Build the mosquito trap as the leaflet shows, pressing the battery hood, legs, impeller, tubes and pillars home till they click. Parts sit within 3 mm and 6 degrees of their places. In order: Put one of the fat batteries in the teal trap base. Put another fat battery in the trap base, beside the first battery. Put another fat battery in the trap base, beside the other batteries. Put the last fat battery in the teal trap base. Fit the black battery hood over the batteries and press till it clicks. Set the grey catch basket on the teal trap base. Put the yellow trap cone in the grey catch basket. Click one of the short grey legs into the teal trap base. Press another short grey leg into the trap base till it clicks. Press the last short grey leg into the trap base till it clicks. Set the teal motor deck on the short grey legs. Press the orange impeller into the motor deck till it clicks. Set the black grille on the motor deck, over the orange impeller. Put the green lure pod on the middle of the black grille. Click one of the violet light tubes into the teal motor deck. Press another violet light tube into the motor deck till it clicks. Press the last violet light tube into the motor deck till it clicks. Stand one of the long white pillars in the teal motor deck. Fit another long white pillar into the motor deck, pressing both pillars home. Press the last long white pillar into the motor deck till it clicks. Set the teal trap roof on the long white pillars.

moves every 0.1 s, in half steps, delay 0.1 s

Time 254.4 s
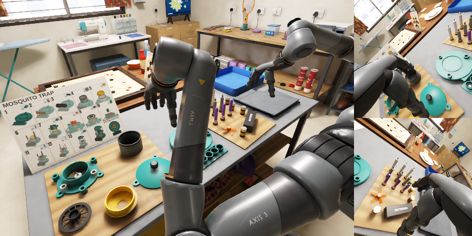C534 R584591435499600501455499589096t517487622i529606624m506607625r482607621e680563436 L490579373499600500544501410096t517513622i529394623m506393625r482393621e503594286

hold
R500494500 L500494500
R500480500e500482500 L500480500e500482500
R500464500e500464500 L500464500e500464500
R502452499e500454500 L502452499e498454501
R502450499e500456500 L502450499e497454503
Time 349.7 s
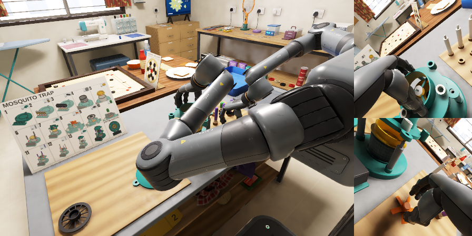C534 R557637439499600501416499555042t517518624i526576625m506576625r487540567e649549464 L512604423501600500564500423087t516508623i528406626m506404625r484410621e489583325

hold
Lt502475504i500513501
hold
L500502500
L501510502498498501500
L501516502497498499500
L501518502
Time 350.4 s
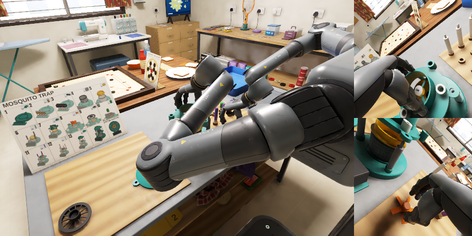C534 R557637439499600501416499555042t517518624i526576625m506576625r487540567e649549464 L511605423500600500565500424087t517508623i528406626m506404625r484410621e489583325

L502520499
L501520497
L500514500
L500506500t500476504i500513501r499502500
hold
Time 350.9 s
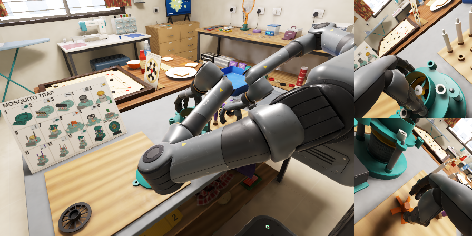C534 R557637439499600501416499555042t517518624i526576625m506576625r487540567e649549464 L512610423501600499565499424087t517508623i528406626m506404625r484410621e490585324

hold
R500514500t500503500i500497500m500497500 Lt500482504i500509501m500510500r500502500
R500526500497498499500t500505500i500495500m500494500 L500500500t500494502i500503500m500503500r500501500
R499528498t500505500 Lt500501500i500499500m500499500r500499500
R500522500500500500500t500504500i500495500m500494500 L500498500i500499500r500498500
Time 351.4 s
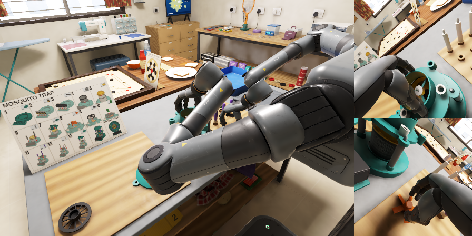C534 R557641439500600499416500554034t517522624i526572625m506571625r487540567e648551464 L512610423501600499565499424089t517510623i528405625m506403625r484410621e490585324

R502512499t500504500i500495500m500494500 Lt500501500i500498500m500498500r500497500
Rt500504500i500495500m500494500 L499492498t500501499i500498500m500498500r500497500
Rt500504500i500495500m500494500 L499474498500502500500t500505498i501493499m500492500r499493500
Rt500504500i500495500m500494500 L493456492500506500500i501491498m500491499r499490500
Rt500504500i500495500m500494500 L471456473500512500500t500503499r499487499
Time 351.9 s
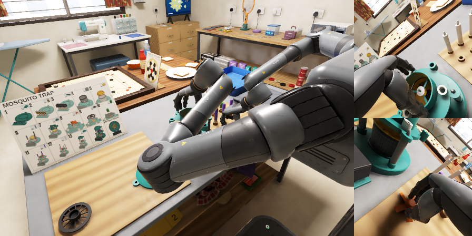C534 R557642439499600500416500554022t517526624i525566625m506563625r487540567e648552464 L511606423501600499564499423096t517513621i529399625m506397625r483404622e490584324

Rt500504500i500495500m500495500 L448468451500516500500t500500501i500496499r499490499
Rt499500500i500495500 L429482434500518500500i500498499
R499494498t500504499i500498500m500498499 L421490427500518500500
R500470500t501511497i500497498m500496497r500500498 L420498425500516500500
R498442501t502518495i500495497m500493496r500500497 L423502426501516502500
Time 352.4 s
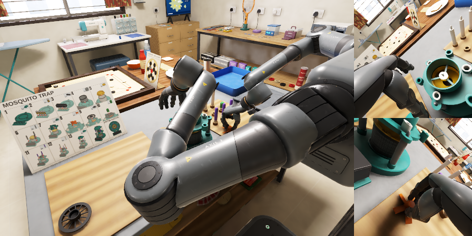C534 R557640439499600500416500554015t517528624i525562625m506558625r487540566e648551464 L493600406501600499550499413096t517514621i529397624m506392624r482392621e491572296

R498416501i499493497 L423504426501516502500
R495398498500498500500i499492498r500500497 L423508426500514500500
R477396492500496500500m500492497r500500497 L421512427500514500500
R457402485500496500500 L421516427500514500500
R437414477500494500500r500500497 L420518425498514501500
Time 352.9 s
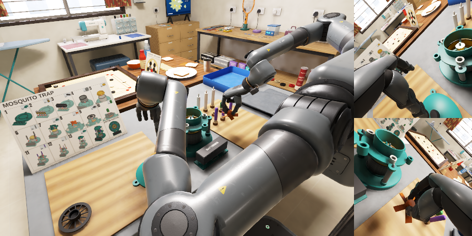C534 R554617438499600500415499553013t517530623i525562625m506558624r487540562e652540463 L474602388500600500538500407096t517514621i529397625m506392624r482392621e500568279

R425424473499492498500 L420518425498514501500
R416436471499492498500e422476495 L423520426498514501500
R409446468500492500500m500493497r500501498 L424522428500514500500
R405456465501492502500 L425524430500516500500
R403468465501492502500 L426526429499516503500
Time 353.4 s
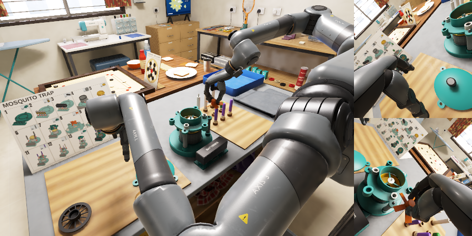C534 R532598430500600500412500547013t517530623i525562625m506558625r487541559e633533462 L453607369501600501525500403096t517514621i529397625m506392624r482392621e507574273

R403486465501490502500r500501498 L426528429499514503500
R408504466501490502500 L426530429500514500500
R437528477501494502500 L426532431500516500500
R469542490499496503500 L428538432498516501500
R490530499 L432542435498516501500
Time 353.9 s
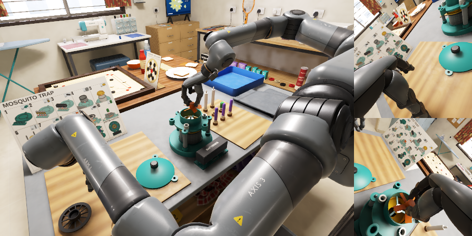C534 R510599421500600501408500540013t517530623i525562625m506558625r487542556e611535456 L432616349500600501511501401096t517514621i529397625m506392624r482392621e506577275

R501512502 L434546438498516501500
L439556442498516501500
L447566449498516501500
L467564466498512501500
L486552483499508503500
